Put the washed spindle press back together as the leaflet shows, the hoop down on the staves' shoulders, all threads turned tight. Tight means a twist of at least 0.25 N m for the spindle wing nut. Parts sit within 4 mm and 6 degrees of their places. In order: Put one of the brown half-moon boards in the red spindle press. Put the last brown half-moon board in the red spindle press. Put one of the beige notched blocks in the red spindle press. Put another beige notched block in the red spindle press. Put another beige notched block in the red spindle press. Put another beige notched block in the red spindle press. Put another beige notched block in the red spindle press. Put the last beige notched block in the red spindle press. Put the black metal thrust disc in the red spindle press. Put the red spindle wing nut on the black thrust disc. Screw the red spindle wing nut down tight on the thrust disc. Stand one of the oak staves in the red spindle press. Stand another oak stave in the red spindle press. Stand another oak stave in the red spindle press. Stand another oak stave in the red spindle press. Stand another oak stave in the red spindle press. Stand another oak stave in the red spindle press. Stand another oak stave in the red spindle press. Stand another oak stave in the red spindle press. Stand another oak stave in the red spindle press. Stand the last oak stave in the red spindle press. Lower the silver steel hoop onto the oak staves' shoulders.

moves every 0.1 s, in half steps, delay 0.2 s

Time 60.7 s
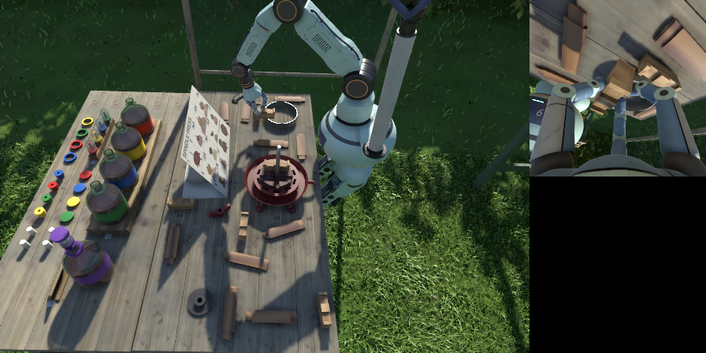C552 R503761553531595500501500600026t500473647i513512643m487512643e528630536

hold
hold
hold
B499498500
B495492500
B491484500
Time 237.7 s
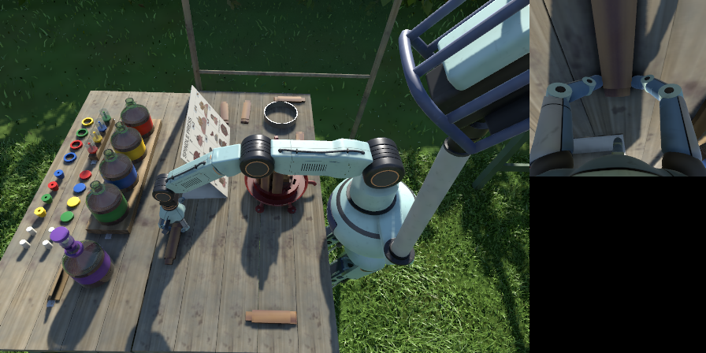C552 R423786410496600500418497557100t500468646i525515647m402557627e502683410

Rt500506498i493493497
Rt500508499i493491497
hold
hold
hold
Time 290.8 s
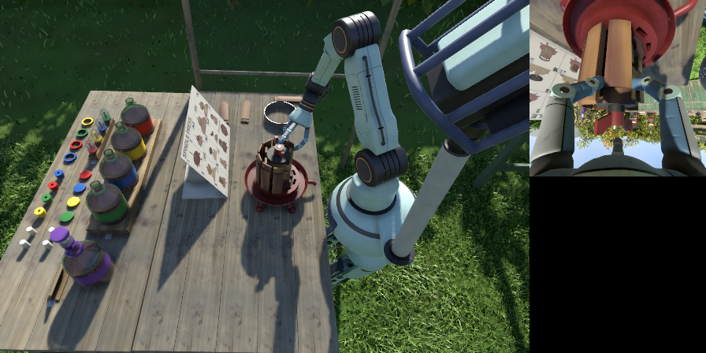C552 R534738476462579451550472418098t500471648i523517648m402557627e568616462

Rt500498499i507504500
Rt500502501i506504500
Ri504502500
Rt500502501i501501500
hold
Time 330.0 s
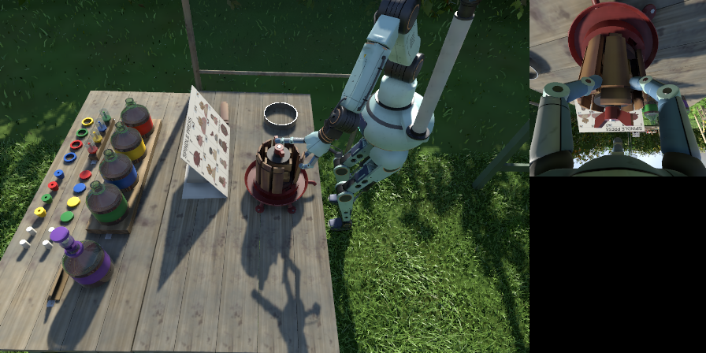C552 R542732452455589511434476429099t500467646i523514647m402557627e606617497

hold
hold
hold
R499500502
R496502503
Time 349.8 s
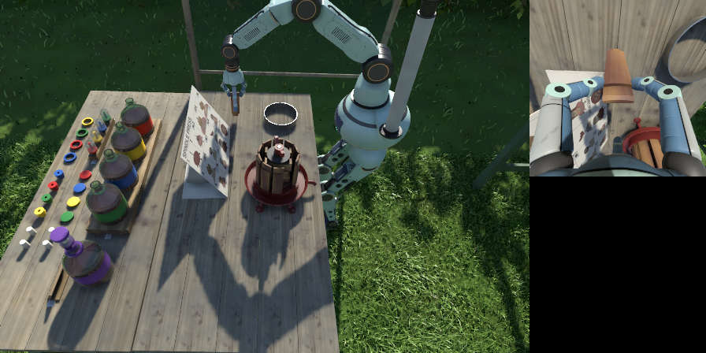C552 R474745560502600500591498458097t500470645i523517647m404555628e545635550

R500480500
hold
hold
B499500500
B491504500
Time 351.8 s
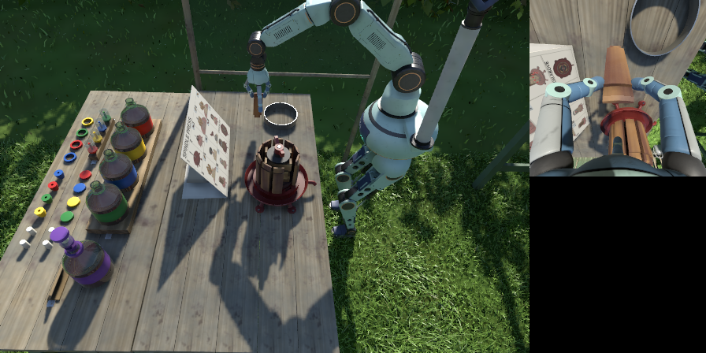C552 R502736546502600497590497458097t500470645i523517647m404555628e575631537

R520494476500520500500
R533486458500536500500
R546482442502550501500
R559478429503564499500
R569476418501574498500
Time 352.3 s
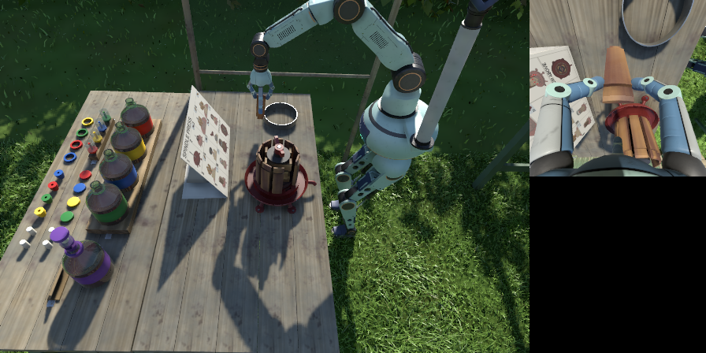C552 R505736543502600497585497448097t500470645i523517647m404555628e578627535

R570476414501576498500
R569474413501576498500
R569474413499578497500
R570474414499578497500
R569476413501576498500
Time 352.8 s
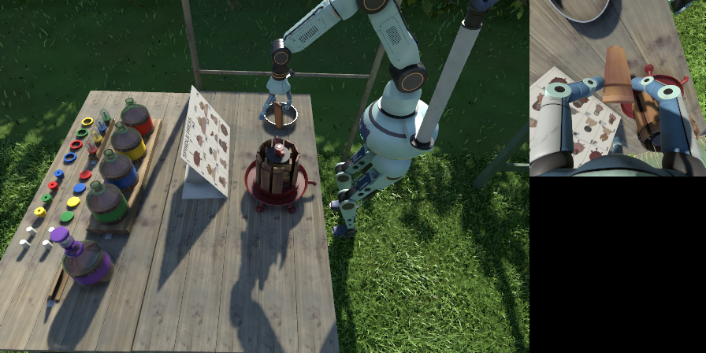C552 R524729519500600498530498405097t500470645i523517647m404555628e593614525

R569476413501578498500
R564476413499576497500
R559476411498570499500
R544478408498560499500
R527480402498550499500
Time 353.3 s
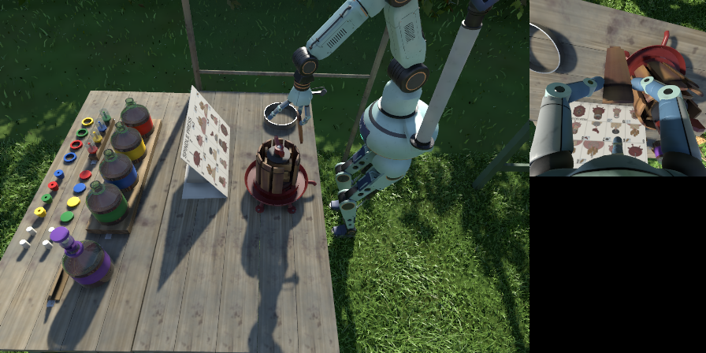C552 R543722495499600498459498409097t500470645i523517647m404555628e607605518

R508484397498536499500
R495486395498526499500
R487486394499522502500
R484488395499520502500
R486490396500520504500
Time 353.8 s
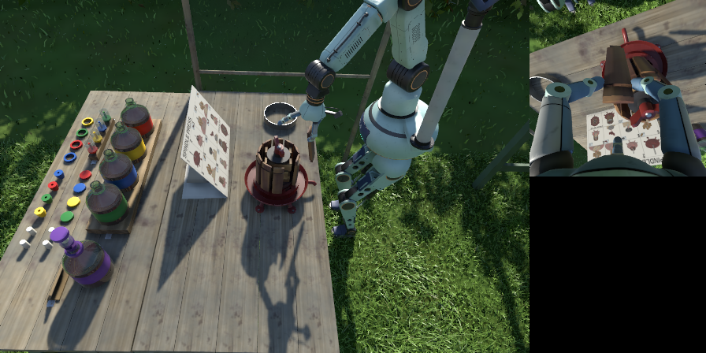C552 R549717468498600498425497434097t500470645i523517647m404555628e610606509

R484494401501524507500
R479510419505532513500
R474530439511538519500
R470548465515542523500
R468560489517542524500
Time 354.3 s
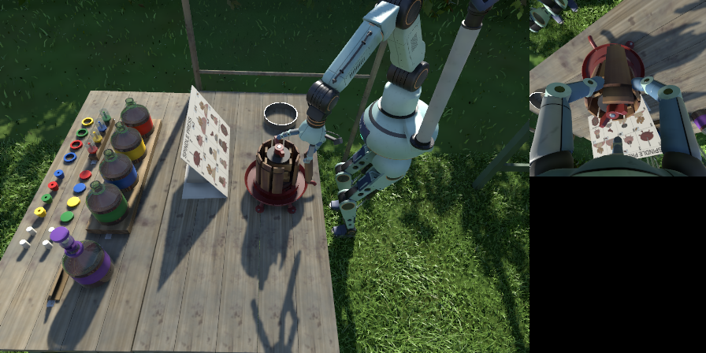C552 R544716442491600502412493453097t500470645i523517647m404555628e604613494

R470556508515534520500
R474546516511522514500
R485530517505512507500
R491516514
R497506507
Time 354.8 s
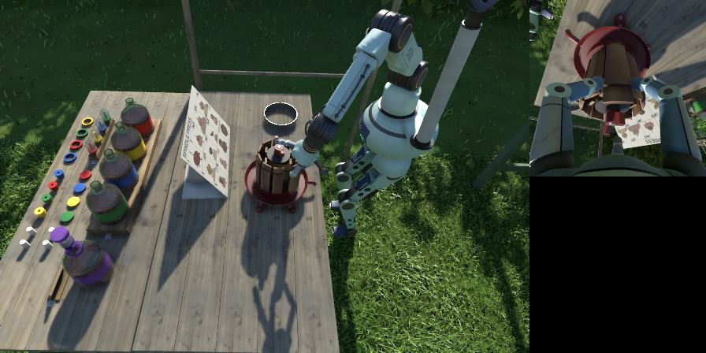C552 R536729439478595521403481482097t500470645i523517647m404555628e598625482

hold
hold
hold
hold
hold
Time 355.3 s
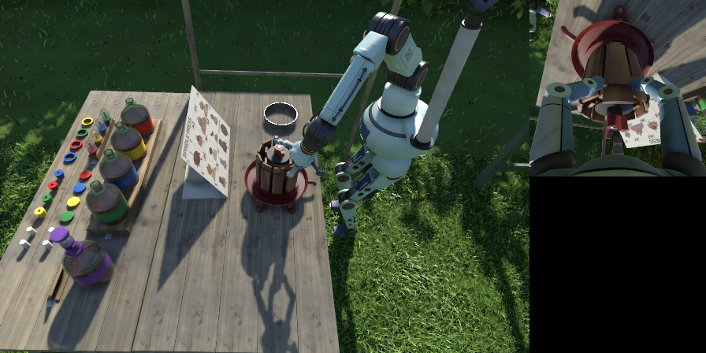C552 R535732441477595522403480484097t500470645i523517647m404555628e597625482

hold
R498500504
R499500506
R497500510
R496500513
R495502511
R497500507
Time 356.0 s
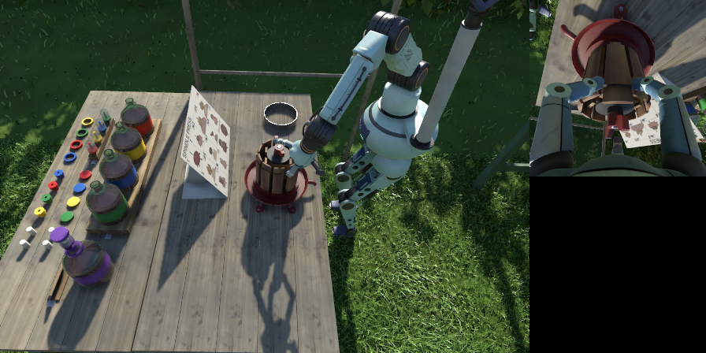C552 R534732442477595522403480484097t500470645i523517647m404555628e597625483

R498500504
hold
hold
hold
hold
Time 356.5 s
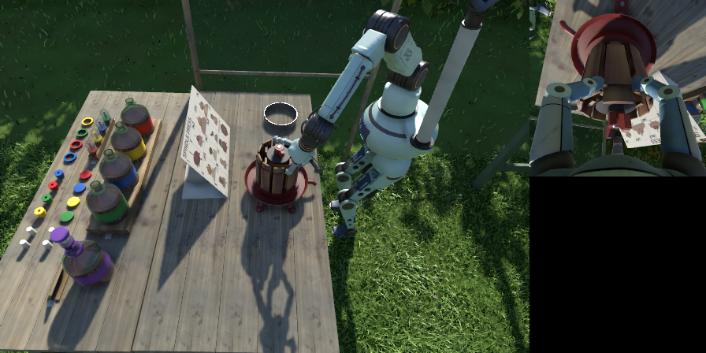C552 R534732444477595522403481484097t500470645i523517647m404555628e597625483

hold
hold
R500500500
R497502501
R497504501
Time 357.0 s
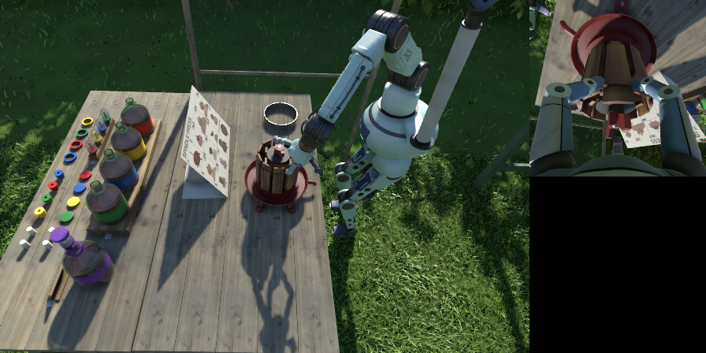C552 R534732444477595522403481484097t500470645i523517647m404555628e597625483

R500506500
R500508500
R500510500
R498510504
R497512505
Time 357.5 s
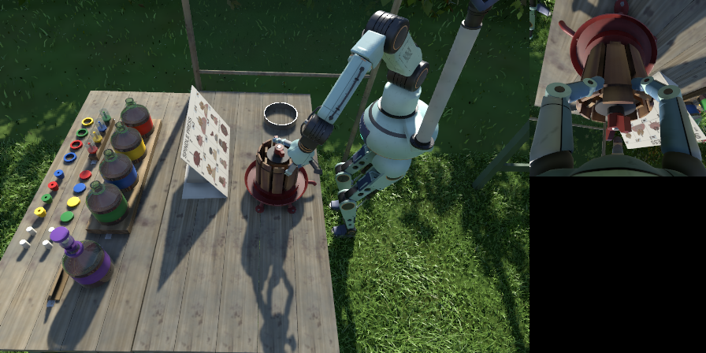C552 R533733444477595522403481484097t500470645i523517647m404555628e596625483

R497514507
R497516507
R497514505
R498512504t500497503m497500498
hold
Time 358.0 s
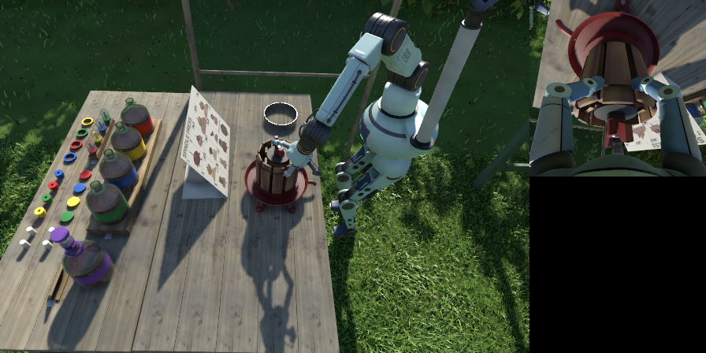C552 R532737445477595522403481483097t500470645i523517647m404556628e595627483

R502504501t500498503m497499498
R502502501m498497500
Rt500504499m500496501
Rt500506497i506503500
Rt500504498i505503500m500496502
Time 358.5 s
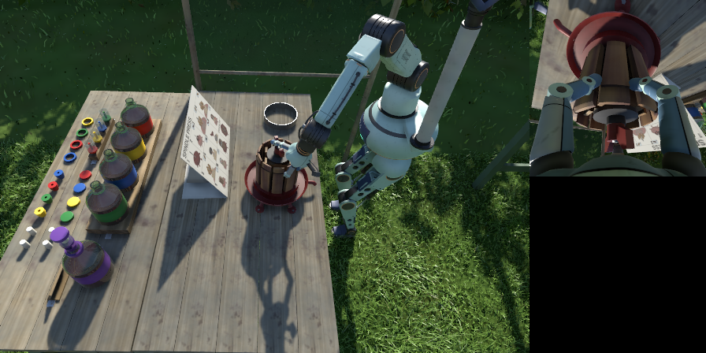C552 R532739446477595522403481483101t500465649i521514647m401558625e594627482

Rt500503498i505502499m500496502
Rt500501498i505502499m500497501
Ri505502499
Ri507504500m502497502
Rt500498501i507505501
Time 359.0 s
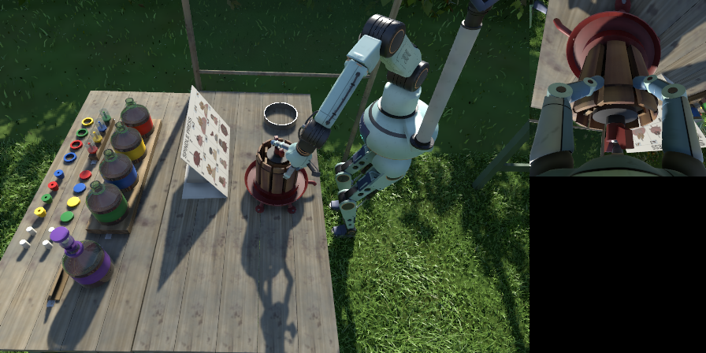C552 R532739446477595522403481483102t500470646i527518646m402556626e594628482

Ri505503501m500499500
Rm497500498
hold
Rm497500498
Rm497499498
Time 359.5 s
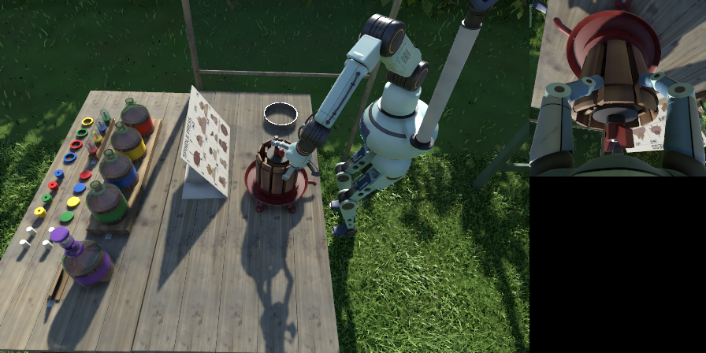C552 R532738446477595522403481483108t500468646i535523647m404556628e594627482

Rt500501500m498498499
Rt500500501m499497501
R503494499501502503500m500496502
R504486495503502504500m502495503
R511476487505502504500m500497501
R518470482505504504500m502497502
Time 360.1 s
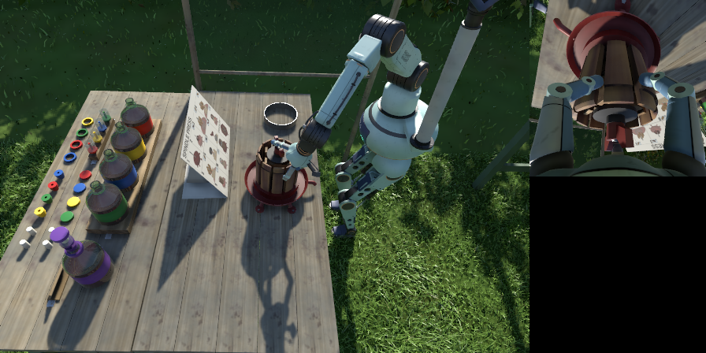C552 R532738446476594523404480483109t500468647i536522647m402556626e595627482

R527464491498508504500
R534462508490514502500m501502500
R543462534480522499500i501499500m499503498
R549464559473528496500m498503498
R554464577470532494500i501499500
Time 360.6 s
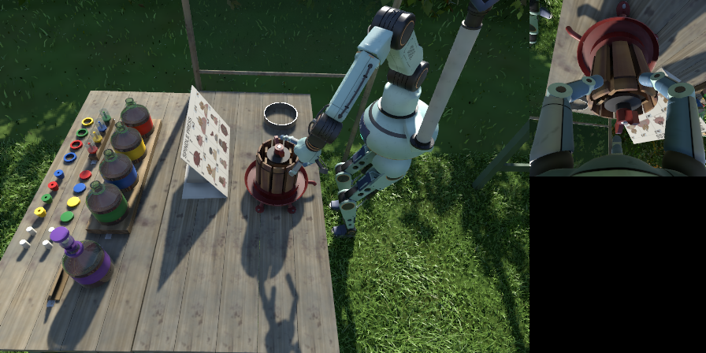C552 R539729445476595522403477491107t500468647i536522647m404554629e600622484

R554468586467536491500i501500500m499501499
R552470590468538489500
R546476589470538488500
R532490589475536488500
R516508590480534486500
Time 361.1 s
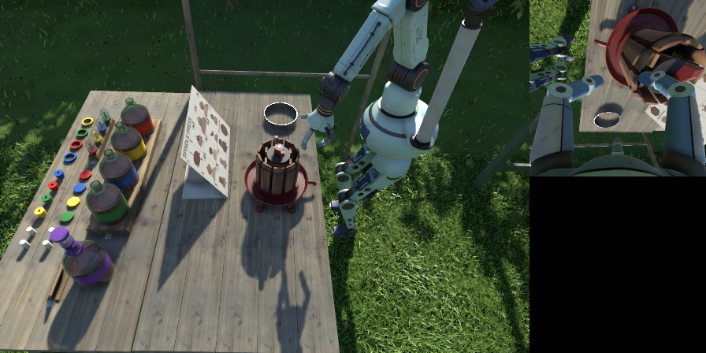C552 R553721464485599501404485525109t500468647i537521647m402556627e613605507

R498528590486532487500
R484542592490530488500
R474552594492530489500
R470556594494530490500
R469558596495530491500
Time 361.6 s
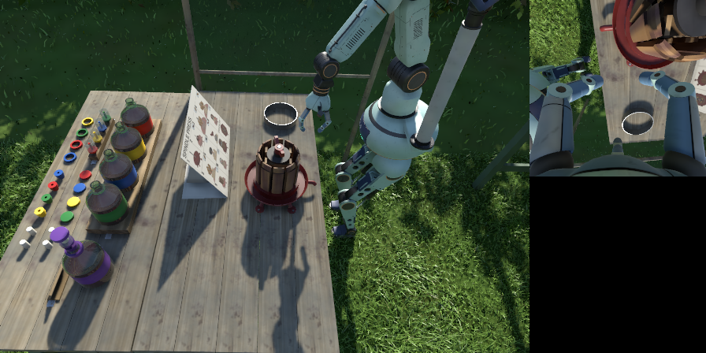C552 R555726491494599485418504557109t500468647i537522647m402556627e616601520

R470556594495528491500
R473554593496528489500
R473556593496528489500
R471556593498528490500
R469556592498530490500
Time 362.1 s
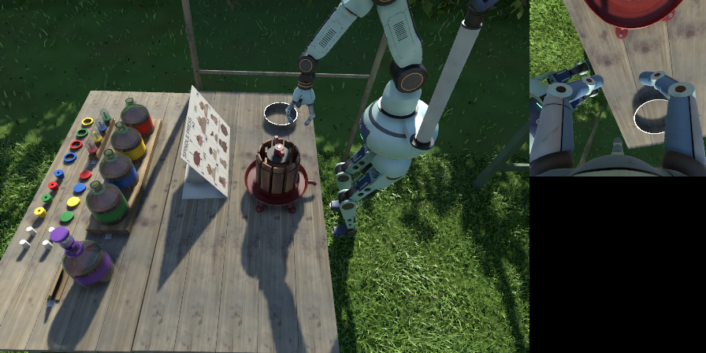C552 R547742517499598480438515577109t500468647i537522647m402556627e600609528

R471556593500528491500
R471558593503528493500
R472560591508528493500
R473562587513526495500
R473564587521524499500
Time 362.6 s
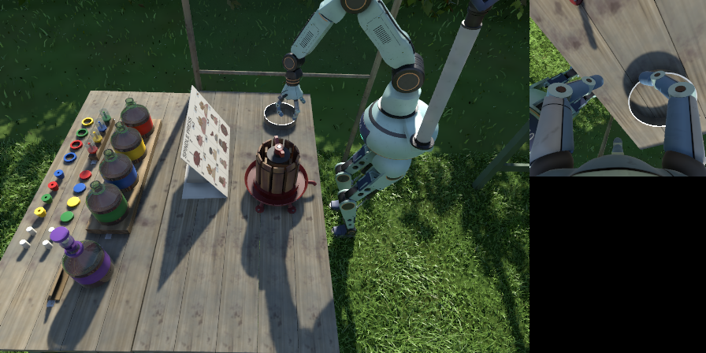C552 R539758543502598479463521590109t500468647i537522647m402556627e584623542

R475562584523522502500
R477558575521522502500
R481548562519518502500
R485536544514512503500
R491522529510508503500
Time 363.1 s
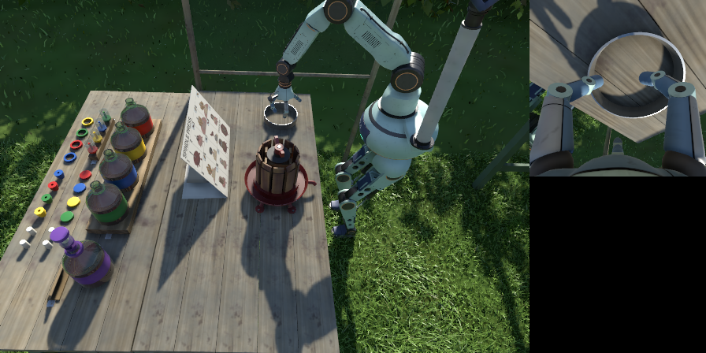C552 R532774566501600494484506599109t500468647i537522647m402556627e574637551

R496510513
hold
hold
hold
hold
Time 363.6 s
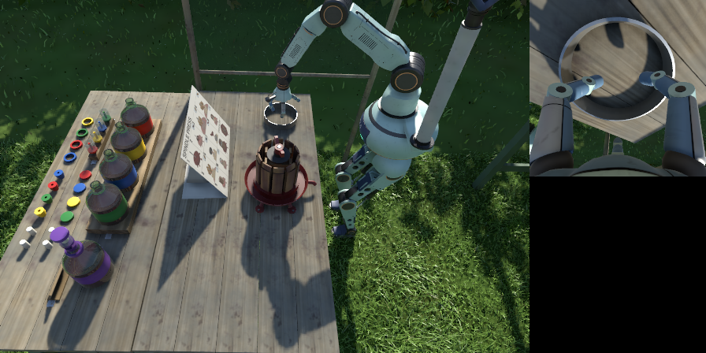C552 R531779572500600500489500599109t500468647i537522647m402556627e572642554

hold
Rt500499500i501500500
Rt500488502i510505501m501500500
Rt500462501i526515499m501499501
Rt500443492i542524491m502499501
Rt500441480i547527482m501499501
Rt500463481i533519483
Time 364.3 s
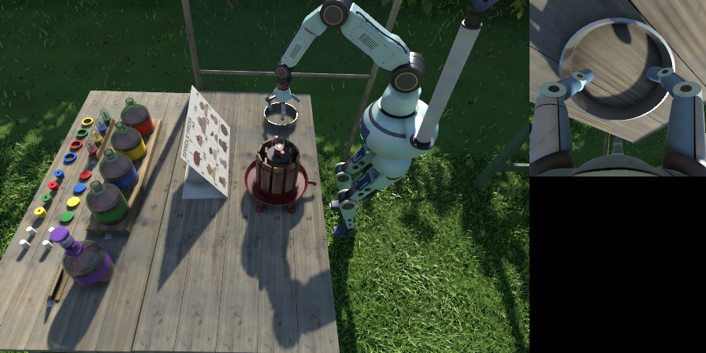C552 R531779572500600500489500599139t500441650i554531648m403556628e572642554

Rt500482486i517510487
Rt500494494
hold
Rt500505504i495497503m505497504
Ri495497503
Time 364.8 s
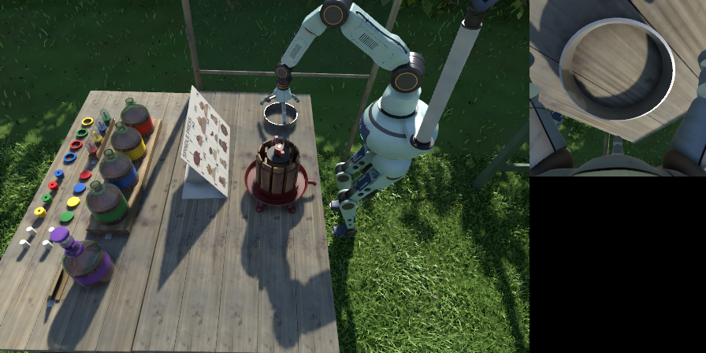C552 R531779572500600500489500599142t500392628i592553631m405555629e572642554

Rt500505504m505497503
Rt500504504i498499501m505498503
Rt500501501i497498502m502499501
Rt500507504i490494506m509495506
Rt500501501i501500500m502499501
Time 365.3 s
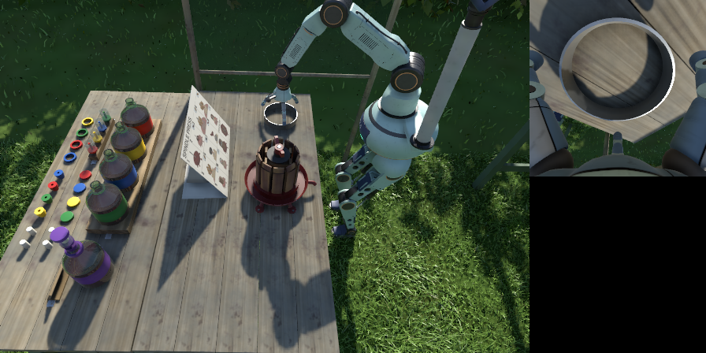C552 R531779572500600500489500599142t500398633i587550634m412551634e572642554

Ri503502498
Rt500498499
R500506500
R500514500500502500500
R498522499
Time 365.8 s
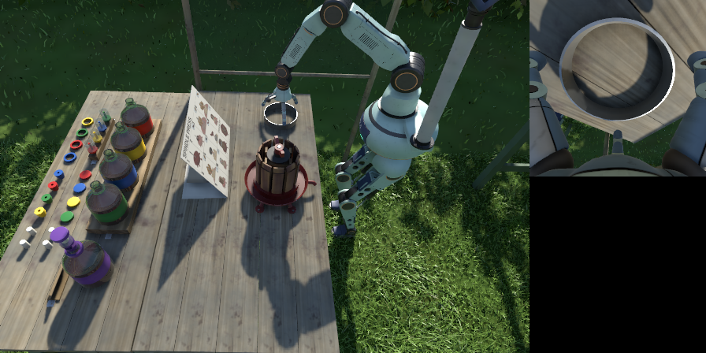C552 R531779572499600500489500599142t500400635i586550635m414550635e572642554

R498526499
R501524498
R503516499
R500508500
hold
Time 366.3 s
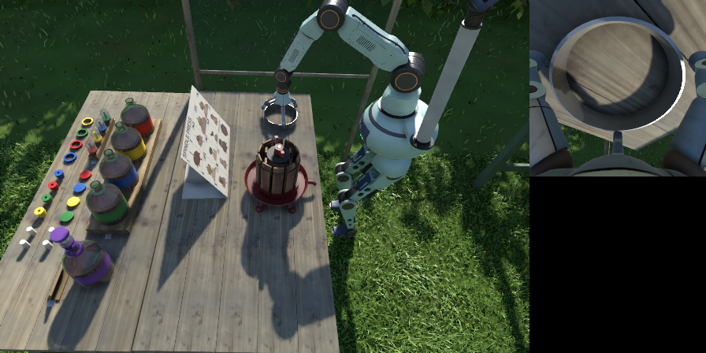C552 R530785571500600500490500599142t500400634i586550635m414550635e570646554

hold
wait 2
Rt500512509i490494508m510494508
Rt500506504i493496505m507496505
Rt500503502i498499502m502499502
Rt500506503i494497503m506497503
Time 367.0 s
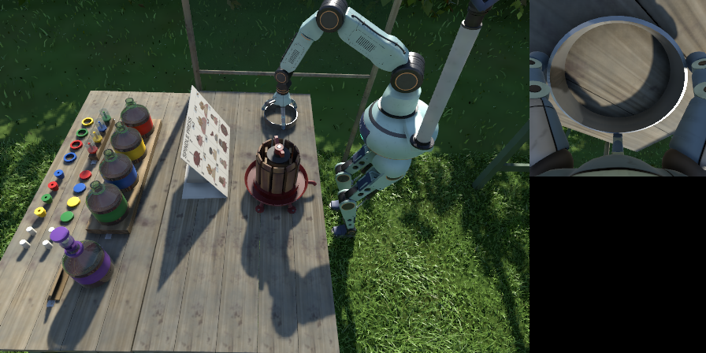C552 R530785571500600500490500599142t500405639i583548638m418547638e569647554

Rt500517508i480488509m520488509
Rt500527509i466480511m534480511
R500498500t500528509i465479511m535479511
R500490500
R501472494502498501500
R500448487502494501500
R497424474504490502500
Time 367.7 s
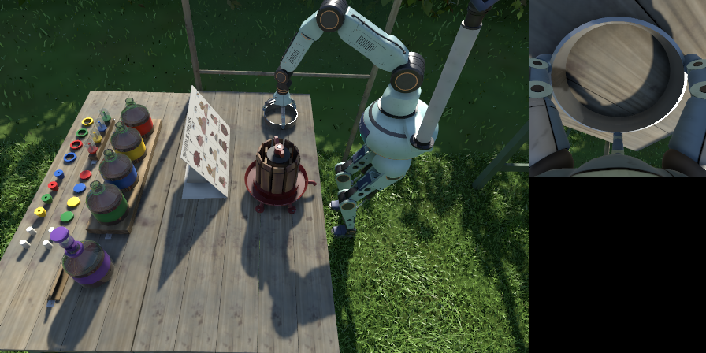C552 R530784571500600500490500599142t500409640i580547639m421546639e570646554

R499408462504486502500
R499398453505482503500
R498394448505480503500
R496394445504478502500
R496394445504478502500
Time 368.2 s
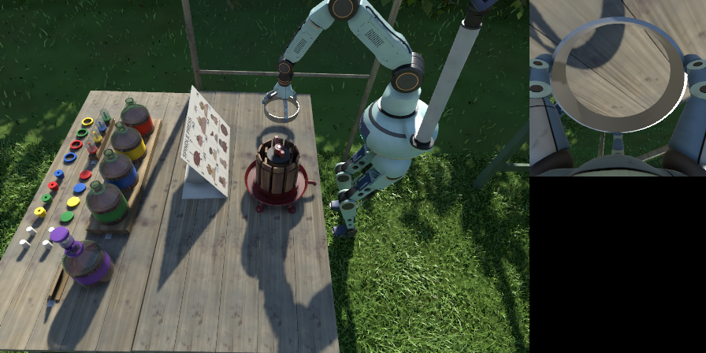C552 R530764563497600504479496598142t500409640i580547639m421546639e578630546

R498396445505478504500
R497396441505478504500
R496408434504480502500
R494418421502480501500
R493432410499478502500
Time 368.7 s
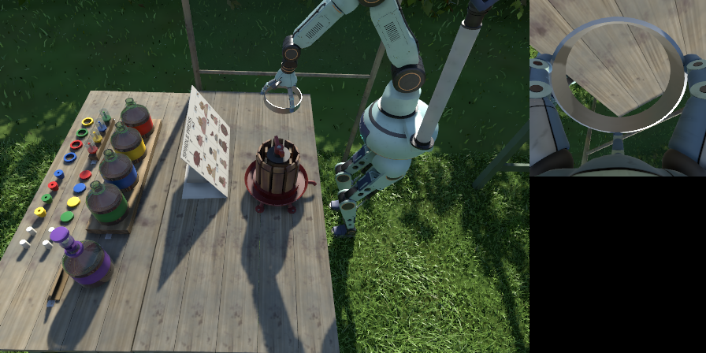C552 R529735548492599508459490591142t500409640i580547639m421546639e595612534

R492446401499478502500
R492454394500478500500
R491458389498478499500
R490462388498478499500
R491466387497478496500
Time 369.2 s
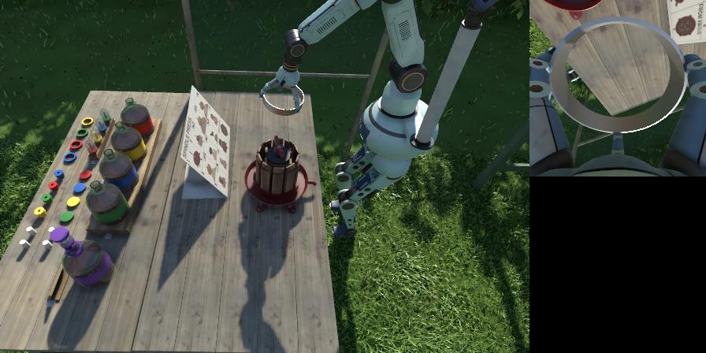C552 R528718523490599507442488580142t500409640i580547639m421546639e605606525

R491476387497480496500
R489484386495480496500
R487494385495478493500
R485498384495478491500
R488506392497480492500
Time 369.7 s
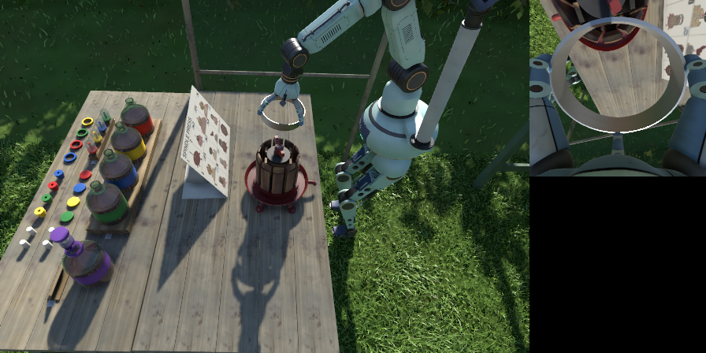C552 R525710491491600504427491567142t500409640i580547639m421546639e603608515

R491514404497482492500
R493526428496486494500
R493540454497490496500
R495546478
R498548490
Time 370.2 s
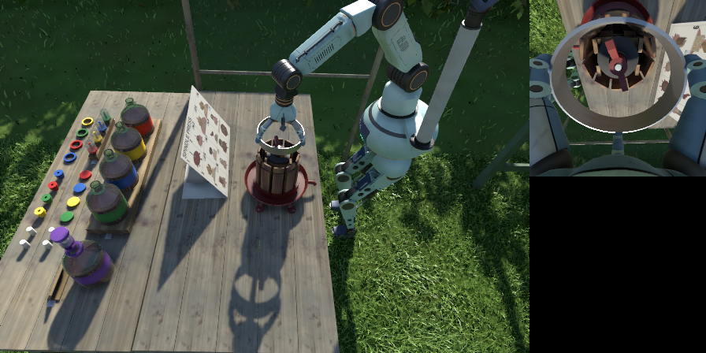C552 R522714464499600501415498553142t500409640i580547639m421546639e593618502

R500540500
R501526503
R501514503
R500504500
hold
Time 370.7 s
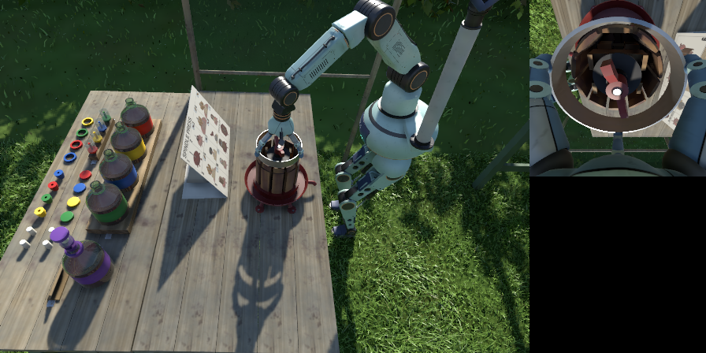C552 R522725461499600500414499551142t500409640i580547639m421546639e589623499

hold
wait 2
R502502501498500499500
R503506499
R501510498498500499500i466478510m534478510
R501512498
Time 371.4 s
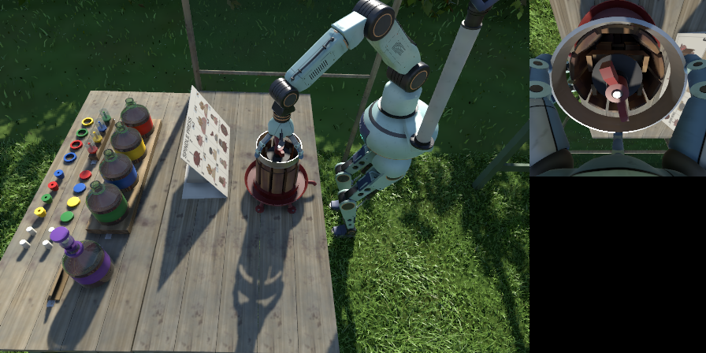C552 R522727461499600500414499551142t500409640i580547639m421546639e588623499

R500516500
R500520500
R502520501
R502516501
R500508500
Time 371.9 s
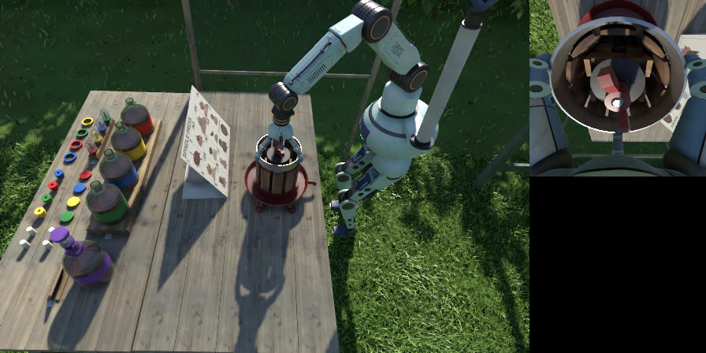C552 R522731460500600499414500551142t500408640i579546639m421546639e587625498

hold
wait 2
R502500501t500513506i483489508m517490508
Rt500499500i500500501m500500501
Rt500498499i502501499m498501499
Rt500498498i502501498m498501498
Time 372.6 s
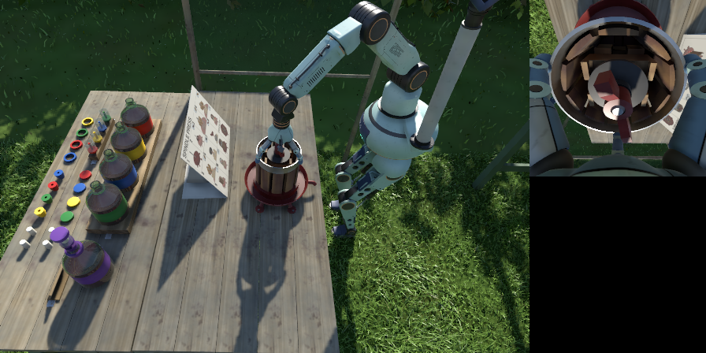C552 R522734461500600499414500551142t500407639i581547639m419547639e586626498

hold
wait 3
R498490499m502499501
R498476499
R500458500t500498499i500500501m500500501
R500442500i501500500m498501499
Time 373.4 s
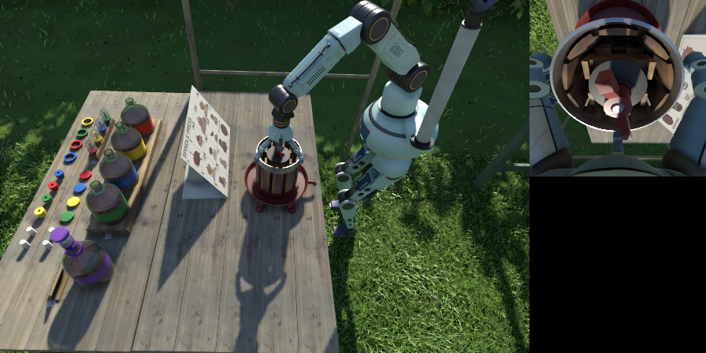C552 R522732460500600499414500551142t500405638i583548637m418547638e586626498

R507430503t500498499i501501500
R516424508i501501499m498501499
R531428515501500498500i501501499
R543432521
R553434523
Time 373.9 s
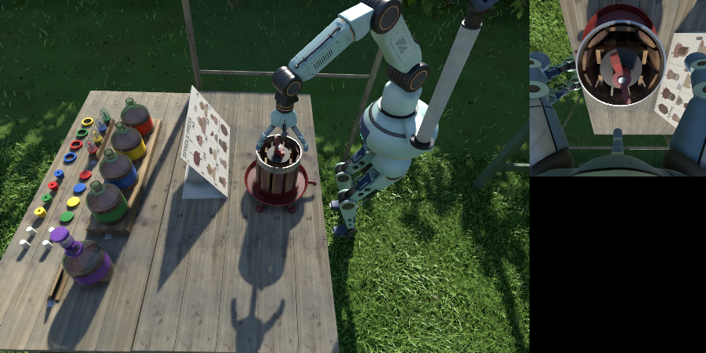C552 R524715462499600499414500551142t500403636i584549637m416548637e593619501

R557438525
R551446523
R542454518
R531468515
R518482509
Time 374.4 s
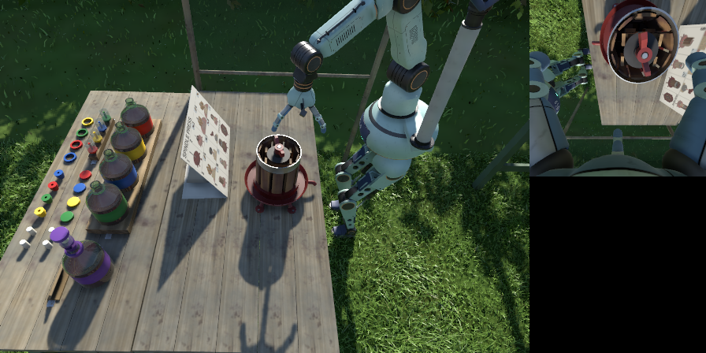C552 R539698468500600499414500551142t500402636i584549636m416549637e607607509

R509490504
hold
hold
hold
hold
hold
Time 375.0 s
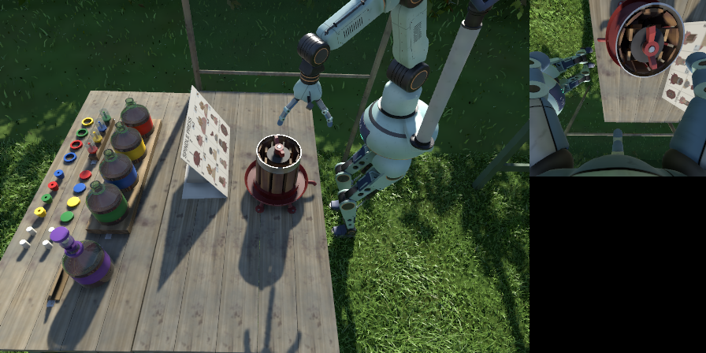C552 R542695470500600499414501551142t500402636i584549636m416549637e612604512

R498500499
hold
hold
hold
hold
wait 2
